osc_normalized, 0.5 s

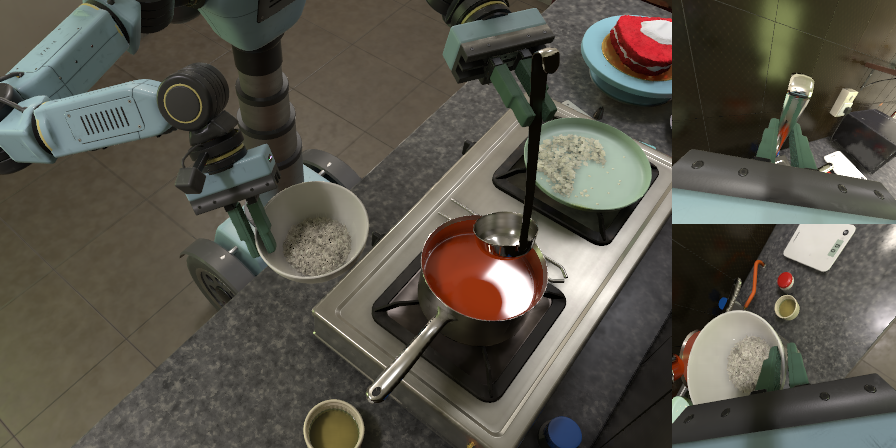R 460 -424 287, 57 -14 -81, -62 -73 -30, 11. L 672 -182 480, 85 -49 -19, -50 -87 1, 16. Camera 825 -694 939, -39 44 -81, 76 65 -1

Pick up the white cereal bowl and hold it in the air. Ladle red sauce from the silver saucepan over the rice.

[0.000, 0.000, 0.000, 0.000, 0.000, 0.000, 0.99, 0.044, 0.081, -0.167, -0.099, 0.062, -0.007, 0.98]
